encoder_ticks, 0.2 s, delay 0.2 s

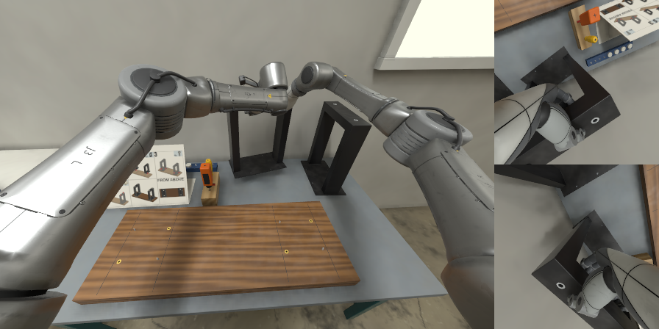R joints 84 46 -58 52 -89 51 -10, 922 -160 1119, 87 50 -2, -2 -1 -100, 31, tips 16 33 133, 26 80 136, 7 81 136, -11 82 132. L joints 109 16 -97 59 64 -72 -89, 886 -30 1121, 96 29 -1, 1 0 100, 32, tips 16 -36 132, 25 -84 136, 7 -84 136, -11 -84 131. Torso joints 624. Base. Head -2 37. Camera 153 -6 1335, 79 -3 -62, -4 -100 0
3005,2573,1389,2634,1040,2632,1930,31,16,33,133,26,80,136,7,81,136,-11,82,132,3283,2225,944,2718,2773,1230,1038,32,16,-36,132,25,-84,136,7,-84,136,-11,-84,131,624,0,0,2048,2025,2473

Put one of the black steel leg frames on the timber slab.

3003,2582,1387,2653,1038,2624,1943,17,19,66,118,22,49,126,6,61,130,-11,74,130,3286,2236,939,2745,2764,1229,1059,17,19,-67,117,23,-54,128,6,-65,131,-11,-78,130,656,0,0,2048,2025,2473
